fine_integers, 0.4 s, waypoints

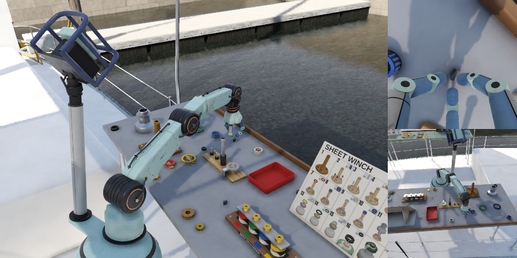R 678 -25 41, 8 -1 -100, -25 -97 -1, 17, tips 0 -19 146, 14 8 145, -13 8 145. Base. Camera -633 -838 941, 67 56 -49, 61 -79 -5
67835,-2503,4063,-31100,3963,-1276,1748,0,-1893,14571,1383,792,14491,-1321,781,14510,0,0,0

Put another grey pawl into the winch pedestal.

67991,-2389,3590,-29367,11044,-1343,2331,0,-1993,14671,1683,992,14691,-1660,991,14614,11,-4,-3
